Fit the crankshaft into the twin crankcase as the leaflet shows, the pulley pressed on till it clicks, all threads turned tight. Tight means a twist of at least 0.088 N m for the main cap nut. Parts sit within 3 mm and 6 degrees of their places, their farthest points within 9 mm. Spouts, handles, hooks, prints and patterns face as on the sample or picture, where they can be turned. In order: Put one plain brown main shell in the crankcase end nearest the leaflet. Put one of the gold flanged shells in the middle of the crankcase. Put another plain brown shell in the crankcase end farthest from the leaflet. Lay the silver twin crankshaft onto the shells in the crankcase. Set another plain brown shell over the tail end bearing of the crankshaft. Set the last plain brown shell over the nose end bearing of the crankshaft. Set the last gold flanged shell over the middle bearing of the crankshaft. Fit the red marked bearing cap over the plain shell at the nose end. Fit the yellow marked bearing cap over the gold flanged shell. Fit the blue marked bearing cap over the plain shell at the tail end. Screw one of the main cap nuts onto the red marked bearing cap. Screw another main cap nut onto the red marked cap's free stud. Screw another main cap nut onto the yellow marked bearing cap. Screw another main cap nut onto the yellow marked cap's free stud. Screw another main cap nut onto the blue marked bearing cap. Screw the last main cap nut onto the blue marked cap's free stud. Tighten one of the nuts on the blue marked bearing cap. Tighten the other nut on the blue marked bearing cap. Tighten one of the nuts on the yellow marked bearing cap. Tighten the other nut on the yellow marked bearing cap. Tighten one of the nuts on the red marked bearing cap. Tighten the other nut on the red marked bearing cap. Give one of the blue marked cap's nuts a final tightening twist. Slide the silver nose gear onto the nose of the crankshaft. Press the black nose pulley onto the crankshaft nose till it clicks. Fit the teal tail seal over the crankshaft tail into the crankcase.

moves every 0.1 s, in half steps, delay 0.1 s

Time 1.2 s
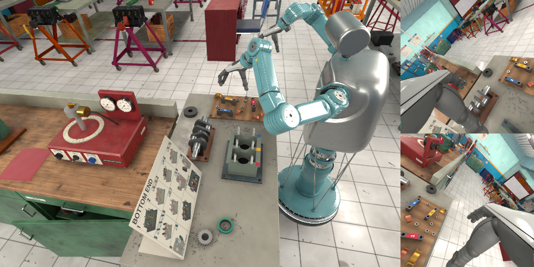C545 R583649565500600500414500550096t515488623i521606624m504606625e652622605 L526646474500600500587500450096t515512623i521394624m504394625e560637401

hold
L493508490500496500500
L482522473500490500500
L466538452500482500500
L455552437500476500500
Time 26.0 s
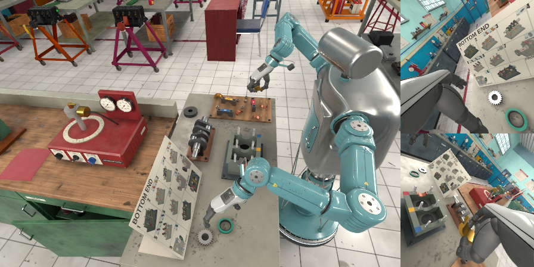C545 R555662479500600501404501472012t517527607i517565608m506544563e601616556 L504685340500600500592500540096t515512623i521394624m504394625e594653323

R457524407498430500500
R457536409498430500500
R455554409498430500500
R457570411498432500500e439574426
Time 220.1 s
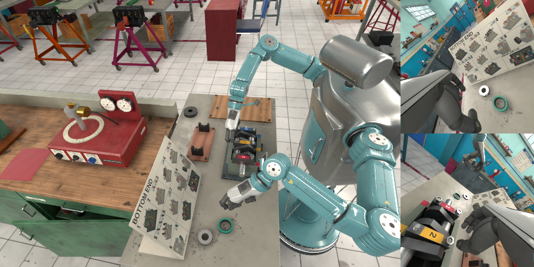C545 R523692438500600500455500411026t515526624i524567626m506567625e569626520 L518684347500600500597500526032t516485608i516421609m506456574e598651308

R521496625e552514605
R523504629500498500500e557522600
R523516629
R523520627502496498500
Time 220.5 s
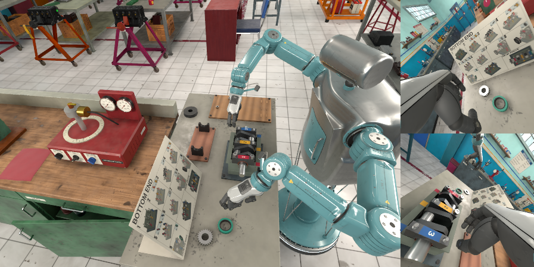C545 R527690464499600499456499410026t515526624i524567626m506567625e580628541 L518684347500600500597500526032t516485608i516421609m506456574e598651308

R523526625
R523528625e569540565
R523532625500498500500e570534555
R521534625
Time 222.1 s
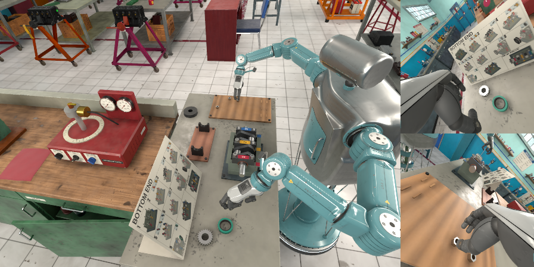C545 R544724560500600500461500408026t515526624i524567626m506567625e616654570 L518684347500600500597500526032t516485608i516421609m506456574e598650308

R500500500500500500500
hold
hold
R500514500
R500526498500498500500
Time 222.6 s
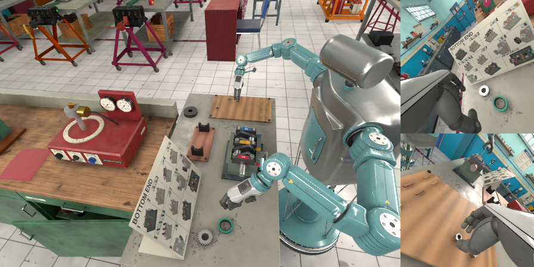C545 R544725561500600500461500408026t515526624i524567626m506567625e616654570 L518684347500600500597500526032t516485608i516421609m506456574e598650308

R500530500
R498524500t500503500i500497500m500497500
R498514500t500505500i500494500m500495500
R500506500m500495500
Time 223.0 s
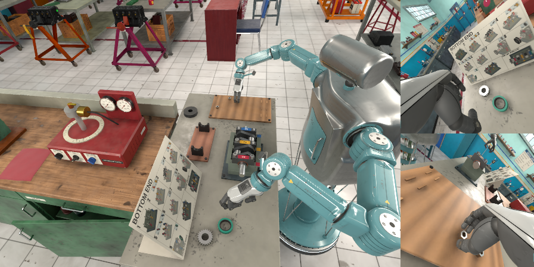C545 R544731561500600500462500408024t515528624i524566626m506566625e614656569 L518684347500600500597500526032t516485608i516421609m506456574e598650308

Rt500504500i500494500m500495500
Rt500504500i500494500m500495500
Rt500504500i500494500m500495500
Rt500499500i499499500m500495500
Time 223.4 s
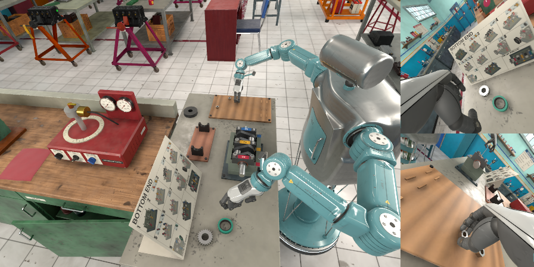C545 R544731561500600500462500408014t515531625i525560626m506560626e613656569 L518684347500600500597500526032t516485608i516421609m506456574e598650308

Rt500503499i499497499m500499499
Rt501508497i499496498m500498498
Rt501512497i499495498m500498498
Rt501509498
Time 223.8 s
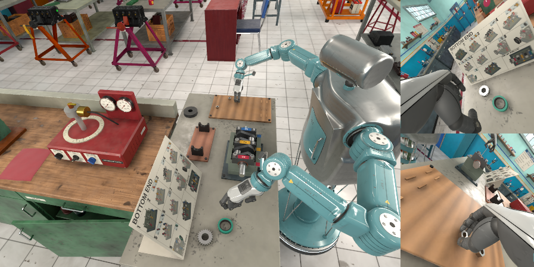C545 R544731561500600500462500408012t515532624i524558626m506559625e613656569 L518684347500600500597500526032t516485608i516421609m506456574e598650308

hold
hold
R500488496t501508498
R499476490500496500500
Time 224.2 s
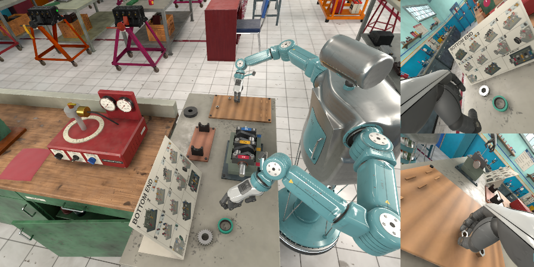C545 R544731561500600500462500408011t515532624i524559626m506559625e613656569 L518684347500600500597500526032t516485608i516421609m506456574e598650308

R500464468500488500500t501509498m500497499
R502458440500480500500
R502450414500470500500i499494498e492478499
R501446398500464500500t501509497m500496498
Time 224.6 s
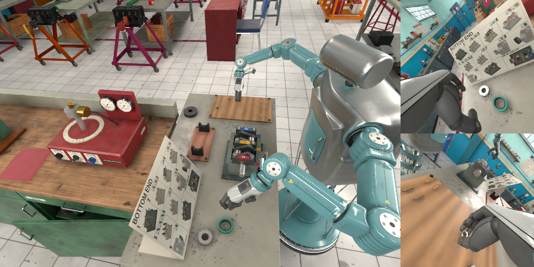C545 R545723552500600500472500404011t515533624i524559626m506559625e615654570 L518684347500600500597500526032t516485608i516421609m506456574e598650308

R500446390500460500500
R502448388500460498500
R502450386500460498500
R502452384498460500500t501510497e444472474
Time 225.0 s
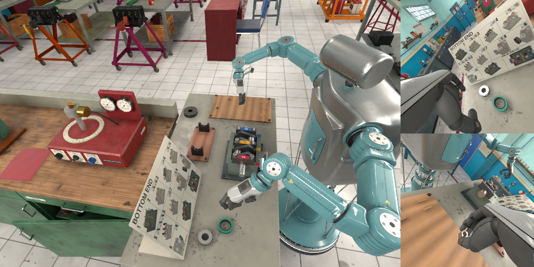C545 R545712528500600501501501400011t515533624i524558626m506558625e609650568 L518684347500600500597500526032t516485608i516421609m506456574e598650308

R502454384498458500500e437470466
R502456384498458500500e433470459
R502458384498460498500e430472451
R502460384500460498500e428472441
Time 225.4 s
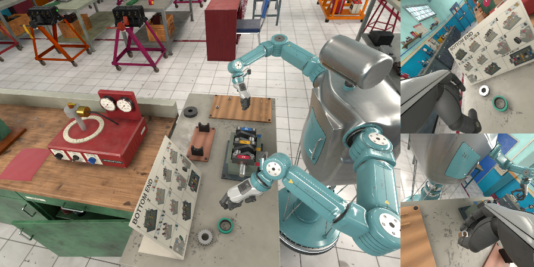C545 R545702503500600500531500405011t515533624i525559626m506559625e596644561 L518684347500600500597500526032t516485608i516421609m506456574e598651308

R501462382500458500500e425472429
R501464380498458500500e426476419
R501466380498458500500e427484409
R501472380500456500500e430484395
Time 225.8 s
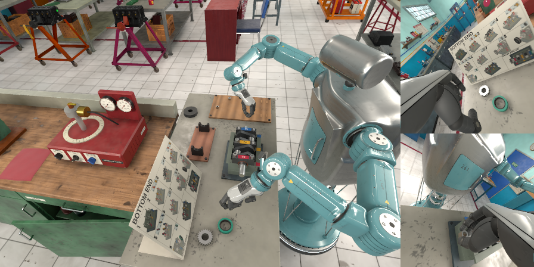C545 R546694477500600500559500419011t515533624i525559626m506559625e580638546 L518684347500600500597500526032t516485608i516421609m506456574e598651308

R501480378500456500500e438490386
R501486378498458500500e445500380
R501498380498458500500e455510373
R502510390500460502500e463532376
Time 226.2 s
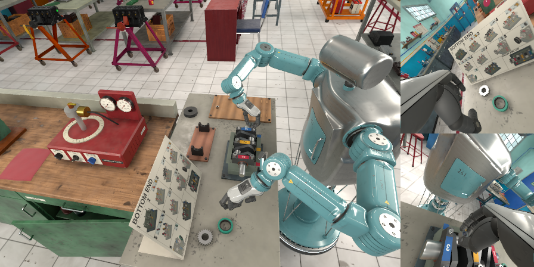C545 R546690451501600500582500442011t515533624i525559626m506559625e566636522 L518684347500600500597500526032t516485608i516421609m506456574e598651308

R502522416500470500500e477538403
R502524446498482500500e489522437
R500516474498492502500e496510468
R499506492500498502500
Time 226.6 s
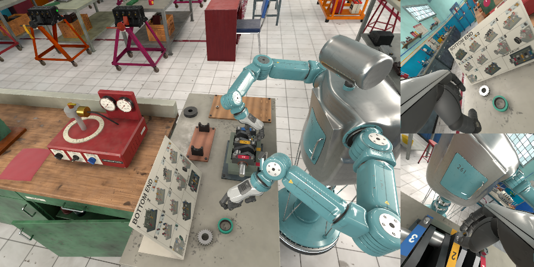C545 R546694435500600500591500459011t515533624i525559626m506559625e561642501 L518684347500600500597500526032t516485608i516421609m506456574e598651308

hold
hold
hold
R500506500
R500512500
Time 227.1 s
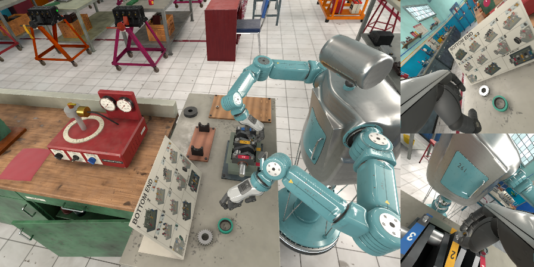C545 R546694435500600500591500459011t515533624i525559626m506559625e561642499 L518684347500600500597500526032t516485608i516421609m506456574e598651308

R500514502
R500512502
R500510500500506500500
R500506500500516500500
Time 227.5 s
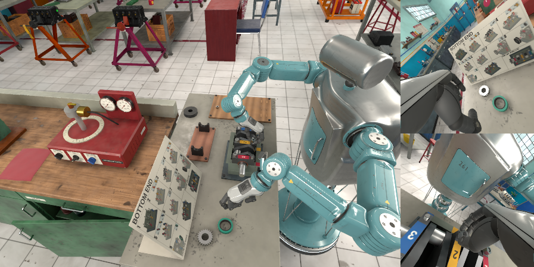C545 R546697435500600500591500459011t515533624i525559626m506559625e561644500 L518684347500600500597500526032t516485608i516421609m506456574e598651308

R500502500500528500500
R500500500498540500500t502510497i498493498e505490542
R500500500498554500500
R500500500500560500500
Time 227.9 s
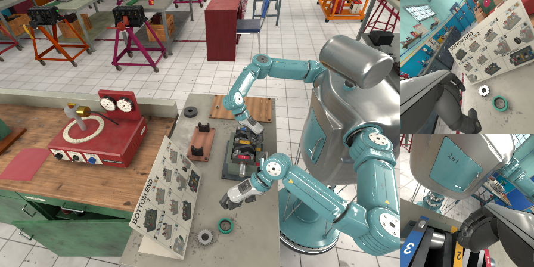C545 R546697435500600500579500438011t515533624i524559626m506558625e561643505 L518684347500600500597500526032t516485608i516421609m506456574e598651308

R500502500500556500500e514482551
R500502500500546500500
R500500500500532500500
R500500500500520500500
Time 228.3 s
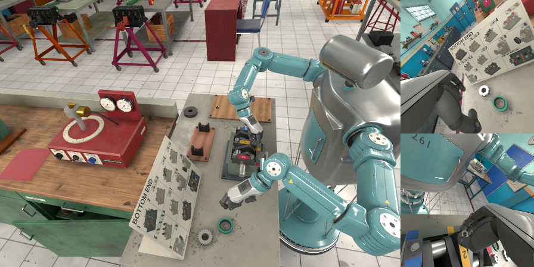C545 R546697435500600500550500413011t515533624i524558626m506558625e564640516 L518684347500600500597500526032t516485608i516421609m506456574e598651308

R500500500500510500500
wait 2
Rt502508498i499495498m500498499
R502500498t501503500i500498500m500499500
R502500496t500499500i500501500m500501500
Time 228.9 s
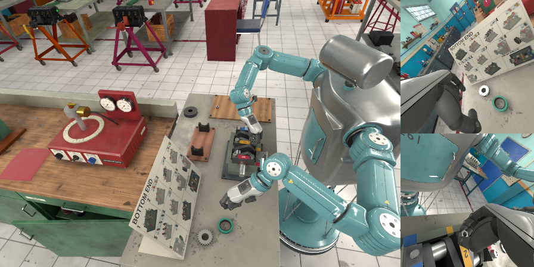C545 R546697435500600500544500410011t515533624i524559626m506559625e565638518 L518684347500600500597500526032t516485608i516421609m506456574e598651308

R504500494t500499500i500502500
R505498492t500499500i500503500m500503500
R507498491t500499499i500503500m500503500e502492498
R518498493t501497499i500507500m500506500e504486502
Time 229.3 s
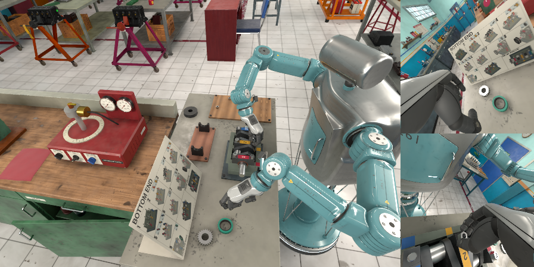C545 R547697434500600500544500410018t514527625i525561626m506560625e564638517 L518684347500600500597500526032t516485608i516421609m506456574e598651308

R529500492t501497499i499508500m500507500
R529500484t502499499
R518500477
R509500481t500503499i500500499
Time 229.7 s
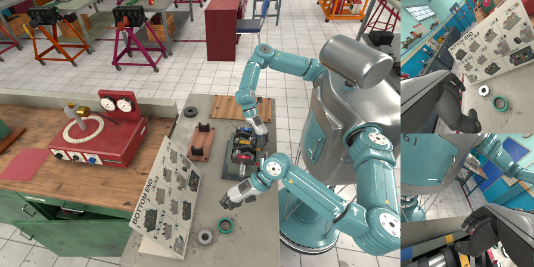C545 R552697432500600500544500410032t516521624i524569626m506567625e565636517 L518684347500600500597500526032t516485608i516421609m506456574e598651308

hold
Rt498503500
hold
R498500498t498502500
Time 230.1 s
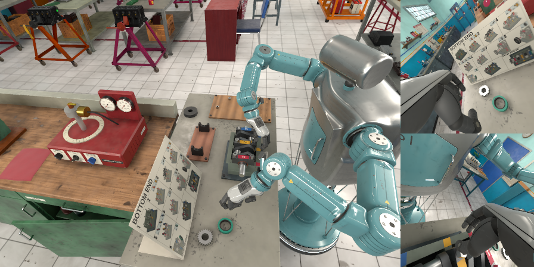C545 R553697430500600500544500410030t517523624i524568625m506568625e564636515 L518684347500600500597500526032t516485608i516421609m506456574e598651308

R491500489
R484500479t497501500
R473500482t495501500
R466502496t494498500
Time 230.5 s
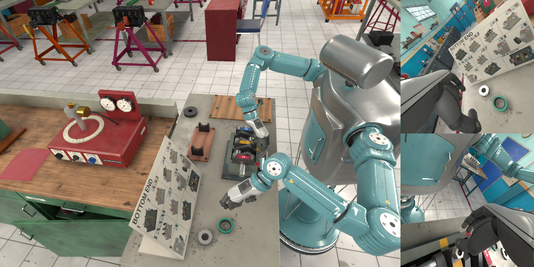C545 R551697427500600500544500410026t518527624i524568625m506568625e564637513 L518684347500600500597500526032t516485608i516421609m506456574e598651308

R469504516t495496501
R482502527t497494501e503504518
R498502532t500494501e508494527
R514500529t501495501
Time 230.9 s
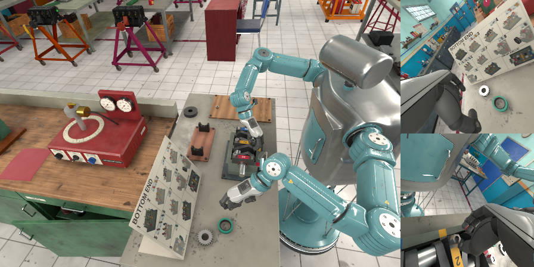C545 R546697430500600500544500410028t511525624i524568625m506568625e563638512 L518684347500600500597500526032t516485608i516421609m506456574e598651308

R525500516t503497501
R530500502
R527502486t504501500
R518500475t504503499
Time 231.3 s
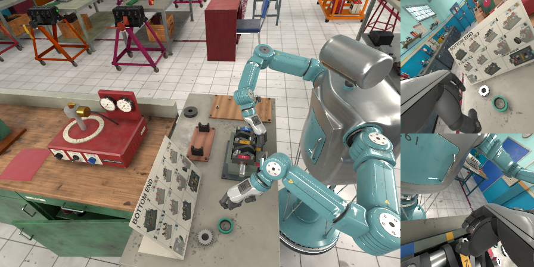C545 R551697433500600500544500410034t513519625i524568625m506568625e565637517 L518684347500600500597500526032t516485608i516421609m506456574e598651308

R502500470t503504499
R486500471t500505499
R473502482t497504499
R464502497t493503500e495508484
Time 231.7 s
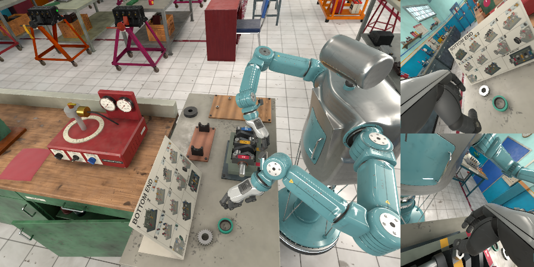C545 R551697427500600500544500410028t521525624i524568625m506568625e564637513 L518684347500600500597500526032t516485608i516421609m506456574e598651308

R467502514t493498500e500502502
R478504528t494494501
R496504534500500500500t497493501
R512502531t500493502
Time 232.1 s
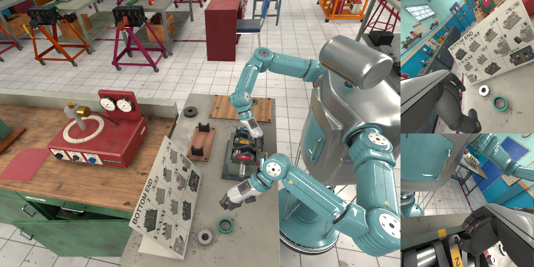C545 R546698430500600500544500410025t512528623i524568625m506568625e563638512 L518685347500600500597500526032t516485608i516421609m506456574e598651308

R525500518t502495501
R530500504t504497501
R527500486t504500500
R518500475t504502500
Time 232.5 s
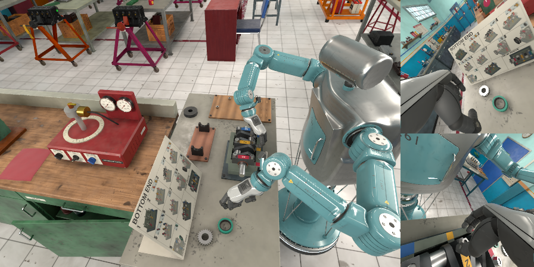C545 R551698433500600500544500410034t513519625i524568625m506568625e565637517 L518684347500600500597500526032t516485608i516421609m506456574e598651308

R502500470t503504500e494496472
R486500471t500506499e494498470
R473500482t497506499
R464502495t493505499
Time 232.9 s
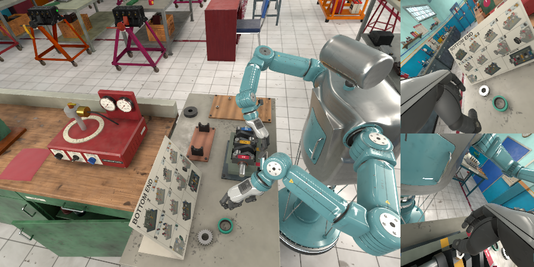C545 R552698428500600500544500410032t522521625i524568625m506568625e564636513 L518684347500600500597500526032t516485608i516421609m506456574e598651308

R467502514t492499500
R478504530500500500500t493495501
R496504534t497493501
R512502531t500492501
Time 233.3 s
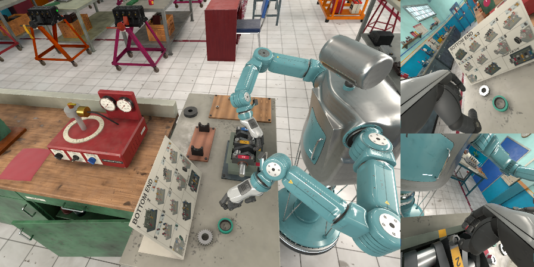C545 R546698430500600500544500410024t512529623i524568625m506568625e563638512 L518684347500600500597500526032t516485608i516421609m506456574e598651308

R525502518t503494501
R530502504t504497501e507484512
R527500486t504500501e502488496
R518500475t504502500e497494482
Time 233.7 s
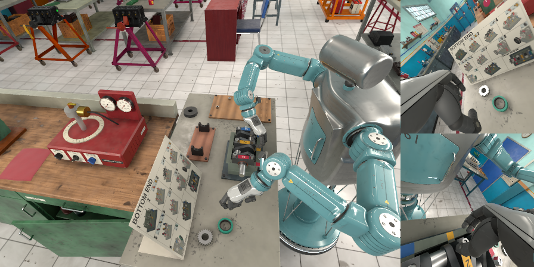C545 R551698433500600500544500410034t513519625i524568625m506568625e565637517 L518684347500600500597500526032t516485608i516421609m506456574e598651308

R502500470t503505500
R486500471t500506499
R473500482t497506499
R464500497t493504499
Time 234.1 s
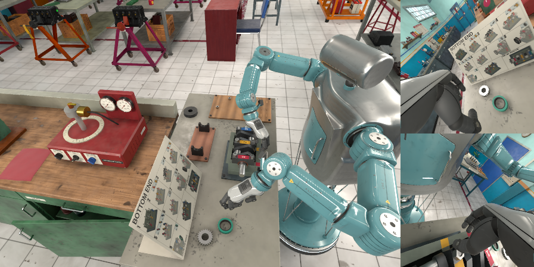C545 R551698427500600500544500410029t521524625i524568625m506568625e564637513 L518684347500600500597500526032t516485608i516421609m506456574e598650308

R467502514t493499500
R476504530t493494501
R493504537t495490502
R510504533t499489502e508494529
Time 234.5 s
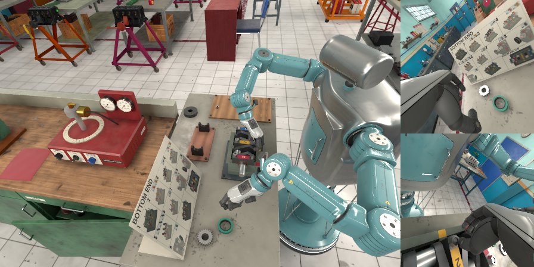C545 R546698430500600500544500410021t511532623i524568625m506568625e563639512 L518685347500600500597500526032t516485608i516421609m506456574e598650308

R526502520t503490502e508490524
R532500506t505495501e507488516
R527500488t505499500e502490498
R516500475t505502500
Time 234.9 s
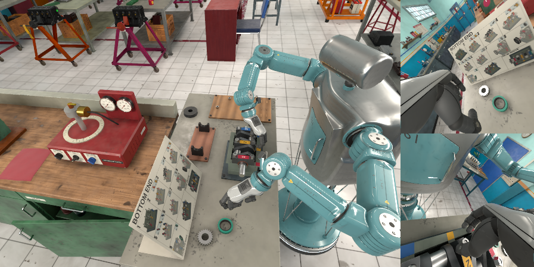C545 R551698433500600500544500410035t513518625i524568625m506568625e565637517 L518684347500600500597500526032t516485608i516421609m506456574e598651308

R502502470t503504499
R486500471t500506499
R470498480t496508499
R463498491t492505500
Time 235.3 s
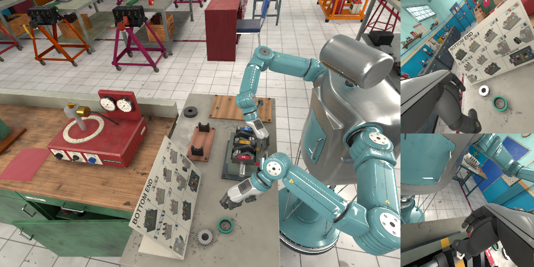C545 R551698427501600500544500410030t523523624i524568625m506568625e564637513 L518684347500600500597500526032t516485608i516421609m506456574e598650308

R468494498
R486486503t492496501
R498478504t497497500
R502480504t500499500
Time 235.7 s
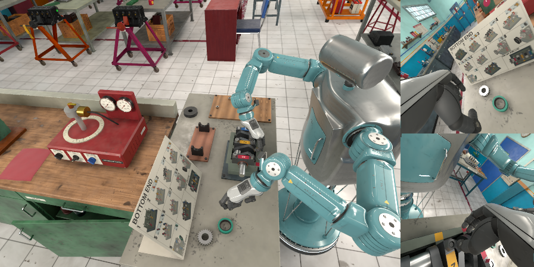C545 R547697427500600500544500410027t514526624i524568625m506568625e563638510 L518685347500600500597500526032t516485608i516421609m506456574e598651308

R502490502t502500500
hold
hold
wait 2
R498488522500504500500t501502500i500501500e507486520
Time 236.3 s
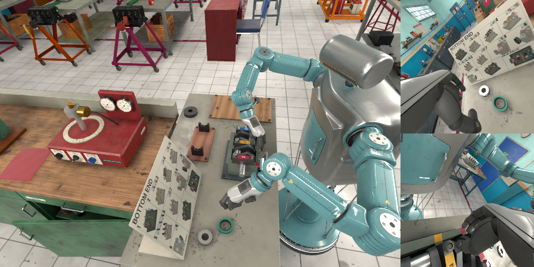C545 R547694427500600500544500410028t515525624i524568625m506568625e563637511 L518684347500600500597500526032t516485608i516421609m506456574e598650308

R493476547500510500500t501506499i500499500m500498500e517476547
R490474581500518500500t500501500i500501500m501500500e528480578
R488482607500524500500t500499500i500499500e539484595
R487494621500526500500m500501500e550494607
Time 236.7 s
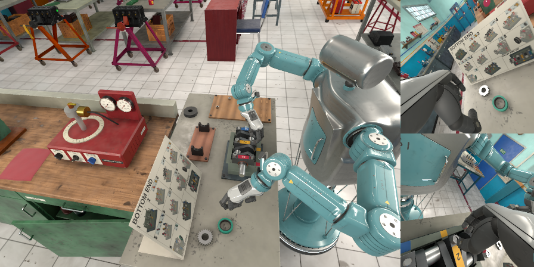C545 R546690436500600500537500407024t515529624i524568625m506567625e567634520 L518685347500600500597500526032t516485608i516421609m506456574e598651308

R487506625500528500500e555502600
R485514627500528498500e561512596
R485518625500528498500e562518586
R487522625502526500500e564520576
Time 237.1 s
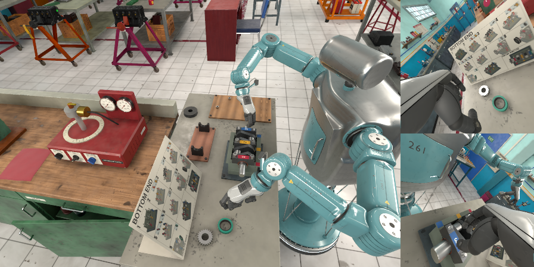C545 R543691463500600499518499402026t515526624i524567625m506568625e579634542 L518685347500600500597500526032t516485608i516421609m506456574e598651308

R487528623502526500500e565524567
R485532623502528500500e562526558
R485534621502528500500
R487534621502526500500
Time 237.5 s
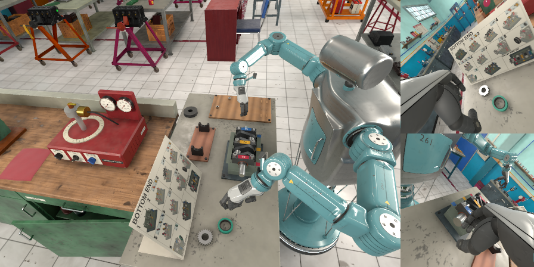C545 R540696490500600499497499400026t515526624i524567625m506568625e593639557 L518685347500600500597500526032t516485608i516421609m506456574e598651308

R487536621500526500500
R485538621500526500500e544524527
R485540621502526500500e537520519
R487540619502526500500e533518516
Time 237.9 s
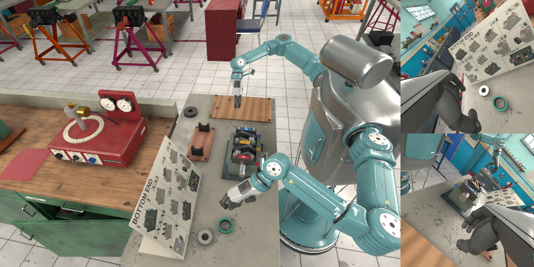C545 R537703513500600499480499402026t515526624i524567625m506568625e604646565 L518684347500600500597500526032t516485608i516421609m506456574e598651308

R487544619502526500500
R486546617502526500500
R486546615500526500500
R486548613500526500500
